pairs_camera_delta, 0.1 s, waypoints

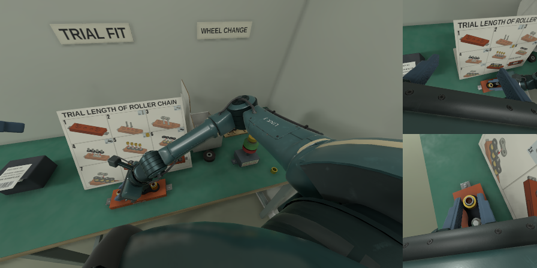R -280 204 467, -70 57 43, -10 -67 74, 28. L -445 -19 284, 11 6 99, 99 10 -12, 110. Base. Head -29 42. Camera 509, 0 -74 -67

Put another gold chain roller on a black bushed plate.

R: position x=+4 y=-21 z=-20 rotation rx=+0.0 ry=-0.1 rz=+0.2 | L: position x=+0 y=+0 z=+0 | base forward=+0 left=+0 turn_left=+0.0 | head pan=+0.9 tilt=-0.1
